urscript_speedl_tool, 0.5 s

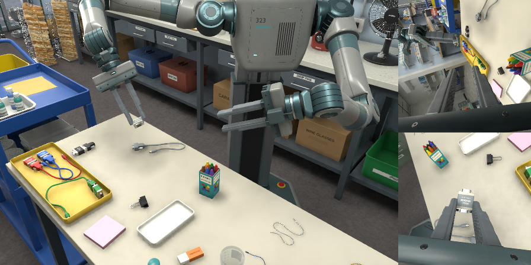R -195 512 878, 43 81 -39, -90 36 -24, 30. L 68 448 753, -91 35 22, 32 93 -16, 32. Camera 680, 0 54 84, 100 0 0

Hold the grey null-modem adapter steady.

speedl(in_tool([0.135, -0.172, 0.102, 0.05, 0.10, -0.35]), a=5) # right
rq_move(253) # right
speedl(in_tool([0.000, 0.000, 0.000, 0.00, 0.00, 0.00]), a=5) # left
rq_move(191) # left
